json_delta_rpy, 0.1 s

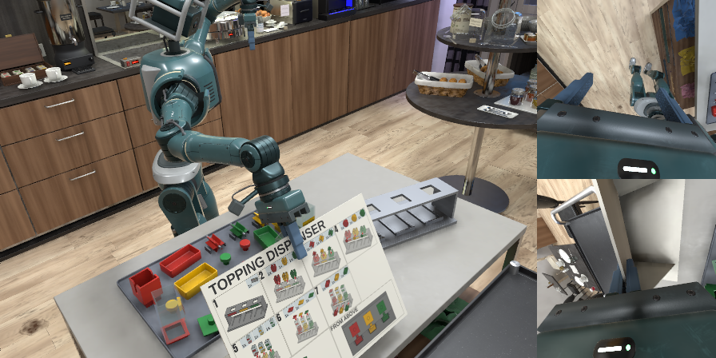R 324 -850 276, 28 -41 -87, -49 71 -50, 3. L 301 291 430, 0 0 -100, 0 -100 0, 110. Base. Camera 240 -1506 831, 4 86 -50, 99 -9 -6

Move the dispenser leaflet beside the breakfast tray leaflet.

{"right": {"position": {"x": 0.1, "y": 0.0, "z": -7.2}, "grip": 0.00}}
